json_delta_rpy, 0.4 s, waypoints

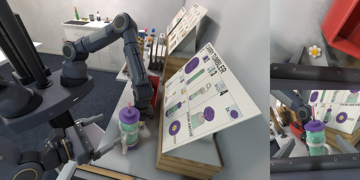R 531 -9 1005, 25 96 -14, 97 -26 0, 110. L 542 189 820, 0 0 -100, 71 70 -1, 56. Base. Camera 744 -155 1388, -44 63 -64, 80 60 3

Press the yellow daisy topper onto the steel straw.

{"right": {"position": {"x": -0.1, "y": 0.1, "z": 0.0}}, "left": {"position": {"x": -0.6, "y": -0.7, "z": -2.5}, "rotation": {"roll": 0.5, "pitch": -0.1, "yaw": 0.0}, "grip": 0.14}, "base": {"forward": 0.1, "left": 0.1, "turn_left": 0.0}}
